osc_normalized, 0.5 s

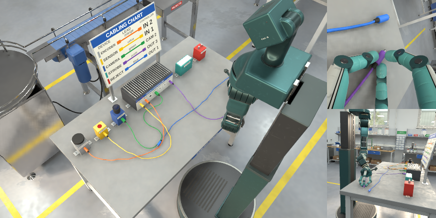R 236 -484 19, 10 -81 -58, -83 -39 40, 14, tips 0 -15 153, 14 8 152, -14 8 152. Base. Camera -76 696 1311, 35 -46 -82, -80 -61 0

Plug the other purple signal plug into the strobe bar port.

[-0.003, 0.002, -0.031, -0.001, 0.008, -0.001, 0.87, 0.000, 0.000, 0.000, -0.036, -0.025, 0.001, 0.000, 0.000, 0.000, 0.000, 0.000, 0.000]
